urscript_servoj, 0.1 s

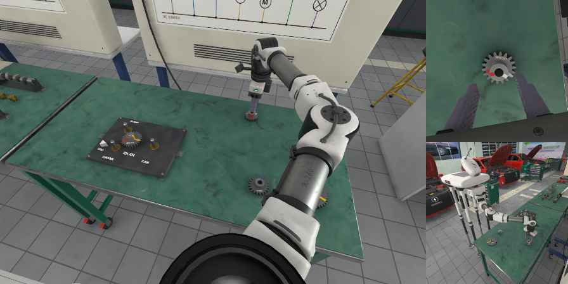R joints 29 91 -92 58 -88 89 -54, 905 0 77, 0 0 -100, 99 -13 0, 50. Torso joints 614. Base. Head 13 50. Camera 245 17 601, 63 15 -76, 23 -97 0
servoj([0.5038, 1.5960, -1.5979, 1.0057, -1.5314, 1.5590, -0.9393])
rq_move(138)
set_torso([0.614])
set_base([0.000, 0.000, 0.0000])
set_head([0.2288, 0.8709])

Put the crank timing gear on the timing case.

servoj([0.5029, 1.5966, -1.5999, 1.0066, -1.5347, 1.5565, -0.9376])
set_base([0.000, 0.000, -0.0002])
